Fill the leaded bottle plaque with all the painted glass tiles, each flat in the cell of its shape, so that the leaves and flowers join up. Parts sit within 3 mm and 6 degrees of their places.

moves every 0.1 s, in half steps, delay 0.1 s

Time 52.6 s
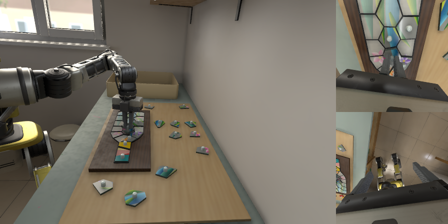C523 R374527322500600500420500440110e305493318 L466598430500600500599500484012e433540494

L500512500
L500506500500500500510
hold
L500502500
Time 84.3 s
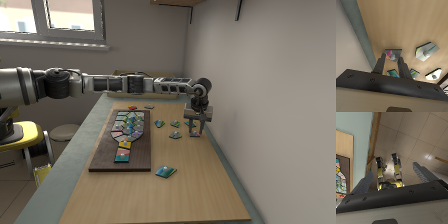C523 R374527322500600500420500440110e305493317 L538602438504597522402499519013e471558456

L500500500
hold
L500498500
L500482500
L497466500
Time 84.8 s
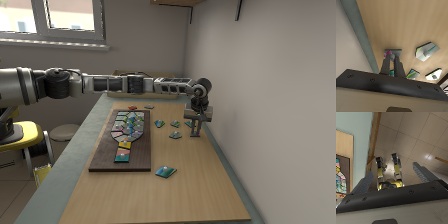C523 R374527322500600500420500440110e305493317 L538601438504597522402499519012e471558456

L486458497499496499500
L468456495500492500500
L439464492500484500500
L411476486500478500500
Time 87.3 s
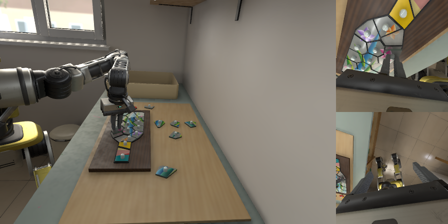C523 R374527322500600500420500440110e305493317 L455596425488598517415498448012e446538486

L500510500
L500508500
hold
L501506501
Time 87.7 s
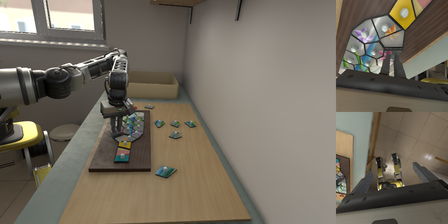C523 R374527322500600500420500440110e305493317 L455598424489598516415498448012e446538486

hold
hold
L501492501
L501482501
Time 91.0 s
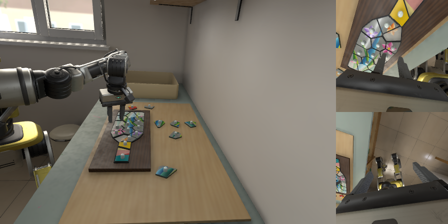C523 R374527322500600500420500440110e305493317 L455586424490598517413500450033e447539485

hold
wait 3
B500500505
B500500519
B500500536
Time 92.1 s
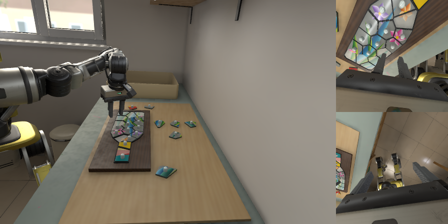C523 R385527326500600500429500430110e318493312 L452586438488598516421500439033e434538498

R499500499
hold
L501500499
hold
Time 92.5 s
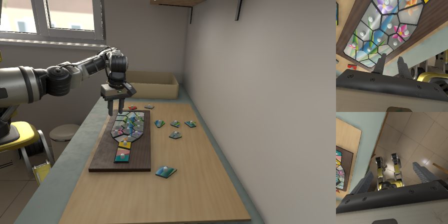C523 R386527326500600500429500429110e318493312 L451586439488598515421500438033e434538498

L500500500
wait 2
L505502514
L515502533499500499500
L529504564494500497500
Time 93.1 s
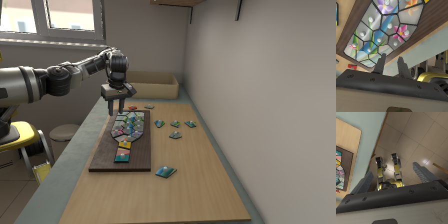C523 R386527326500600500429500429110e318493312 L452586441488598515421500438033e430536500

L541506591493500496500
L548508610493500493500
L554508618493500493500e422502520
L555508622493500493500e442512515
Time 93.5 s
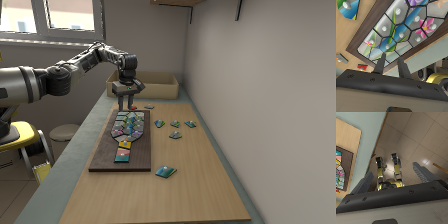C523 R386527326500600500429500429110e318493312 L460588458491599511422499438033e415533504

L555510625493500493500e462516509
L555510625493500493500
L555508622493502493500
L554506615493502493500
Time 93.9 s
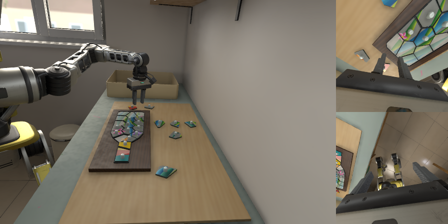C523 R386528326500600500429500429110e318493312 L471590485495600505422499438033e406536506

L548508601494500494500
L536516574e520516500
L523522544500500497500
L512524519
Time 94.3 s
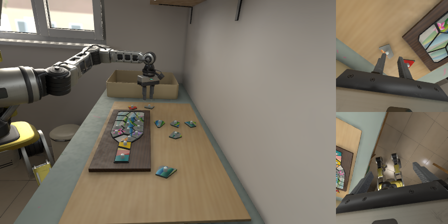C523 R386527326500600500429500429110e318493312 L480592506499600500422499438033e408539507

L504524504
L501514499
hold
L501500499
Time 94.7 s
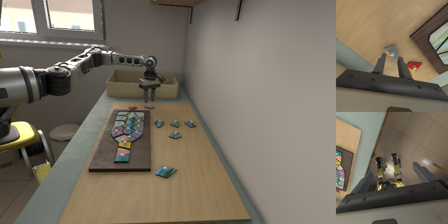C523 R386527326500600500429500429110e318493312 L481596509499600500422500438033e409540507

hold
L501502499
L501514499
L501526499499500499500
L501528499
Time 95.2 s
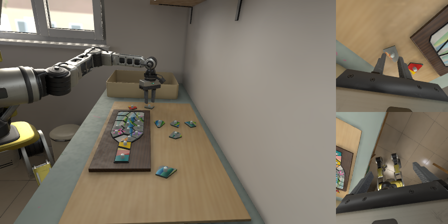C523 R386527326500600500429500429110e318493312 L482599508500600500422500438033e410541507

L501522499
L500514497
L500508500500500500467
hold
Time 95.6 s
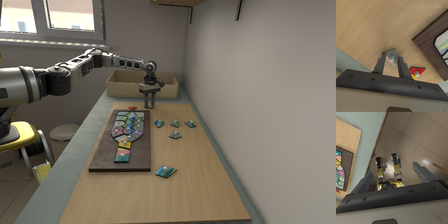C523 R386527326500600500429500429110e318493312 L482603508500600500422500438033e410542507

hold
hold
L500496500
L500482500
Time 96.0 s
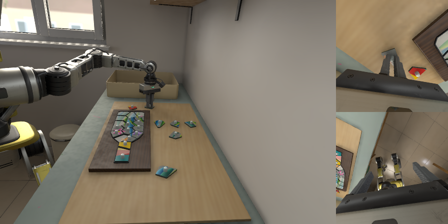C523 R386527326500600500429500429110e318493312 L482603508500600500422500438012e410542507

L500466497500502500500
L496458484500510500500e494494500
L491458465500522500500e494494500
L484464432500544500500e490498501
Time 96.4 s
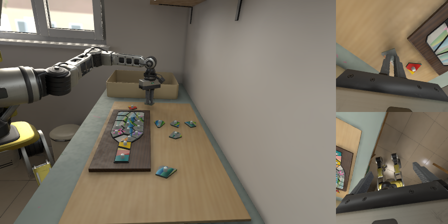C523 R386527326500600500429500429110e318493312 L481595505500600500417500445012e409540507

L477474399500564500500
L472486377500578500500
L469496368499584501500
L469500362499588501500e533512496
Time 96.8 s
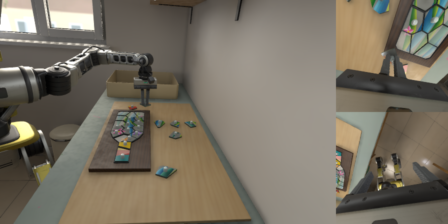C523 R386527326500600500429500429110e318493312 L477591484501600500401501488012e408540507

L468502361499588501500e547516494
L468502361499588501500e565514487
L468500361499588501500e582516478
L471500361500588500500e599520467
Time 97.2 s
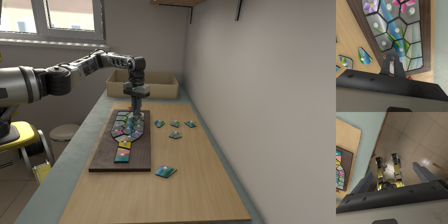C523 R386527326500600500429500429110e318493312 L469591450500600500418500558012e422543504

L469500362500586500500
L471500372499580501500
L473502387499572501500
L481506415499552501500
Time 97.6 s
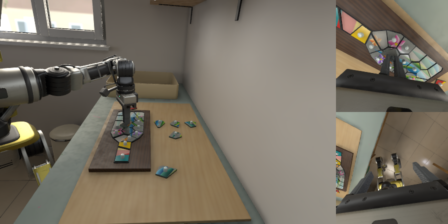C523 R386527326500600500429500429110e318493312 L463591423500600500465500594012e446549492

L488510448499532501500
L495512477497514500500
L500512494499504499500
hold
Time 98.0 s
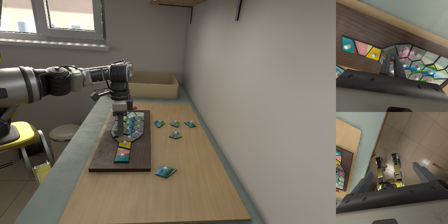C523 R386527326500600500429500429110e318493312 L462593416500600499480501598012e452551487

L500502500
hold
L500500500
L500502500
L500514500
L500526500
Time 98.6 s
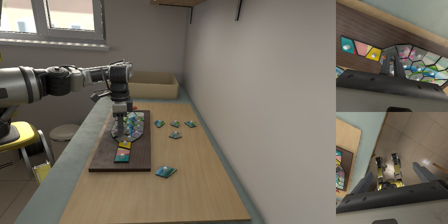C523 R386527326500600500429500429110e318493312 L462594416500600500480501598012e452551487

L500526500
L500518500
L499510501
L500506500501500501510
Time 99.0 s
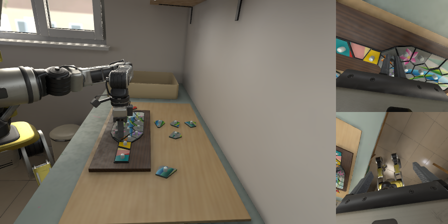C523 R386527326500600500429500429110e318493312 L462599416500600500480500598012e451551487

hold
hold
hold
L500498500
L500488500
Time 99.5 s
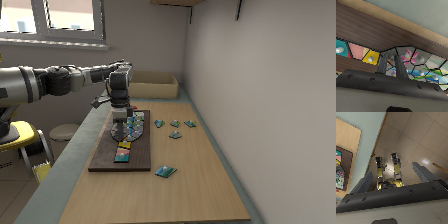C523 R386527326500600500429500429110e318493312 L462599416500600500480500598022e451551487

L501476501499498499500
L508468509500488500500
L521468516500474500511
L542476532500448500500
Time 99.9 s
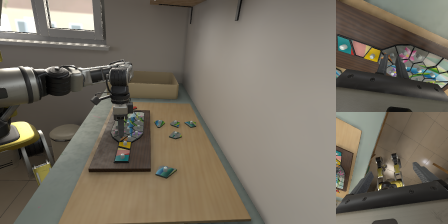C523 R386527326500600500429500429110e318493312 L463594417500600500474500596022e451550488

L562484549500426500500
L574492559500410500500
L581496563500402500500e479494518
L584500563500400500500e487498510
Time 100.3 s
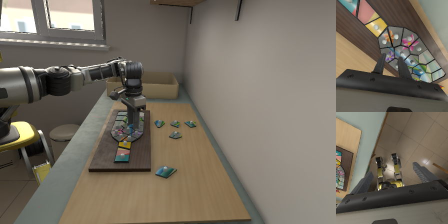C523 R386527326500600500429500429110e318493312 L477591428500600500425500567033e445548492

L583500565501400499500e493502507
L584502566501398499500
L584500566500398500500
L585500565500400500500
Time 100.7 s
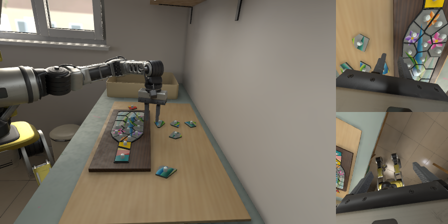C523 R386527326500600500429500429110e318493312 L495591442500600499400500497033e445548493

L583500562501402499500
L578500558501406499500
L570502552501416499500
L552510539501440499500
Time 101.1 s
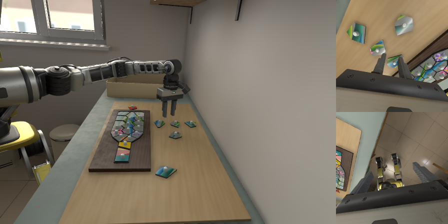C523 R386527326500600500429500429110e318493312 L510591454499600499422499438033e448549490

L531520523501462499500
L514524509501482499500
L504524501
L500516500
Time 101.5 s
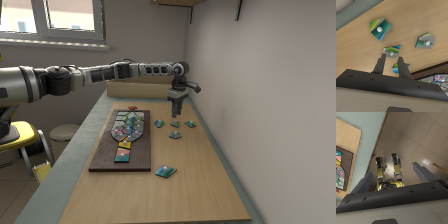C523 R386527326500600500429500429110e318493312 L517594460500600500446500416033e451550487

hold
hold
hold
L500512500
L500526500
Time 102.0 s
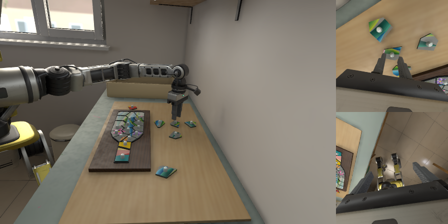C523 R386527326500600500429500429110e318493312 L517597460500600500446500416033e451550488

L500528500
L500522500
L500514500
L500508500500500500467
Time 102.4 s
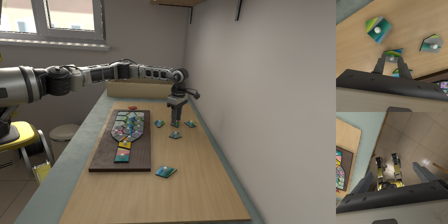C523 R386527326500600500429500429110e318493312 L517602460500600500446500416033e451550488

L499504499
hold
hold
L500498500
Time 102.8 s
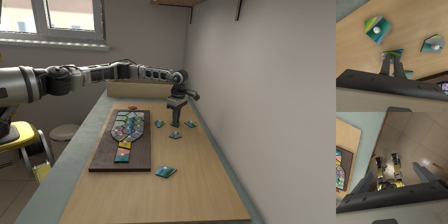C523 R386527326500600500429500429110e318493312 L517603460500600500446500416012e450550488

L500482500
L500464500500502500500
L494456503500512500500
L486458505500524500500
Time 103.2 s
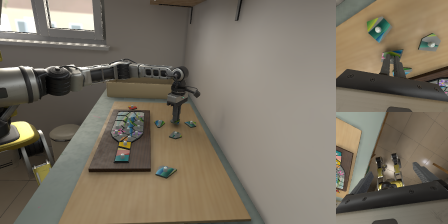C523 R386527326500600500429500429110e318493312 L517597460500600500443500418012e450550488

L472464511500546500500
L457474516500566500500
L449488519500580500500e454486536
L445496521499588501500e453490535
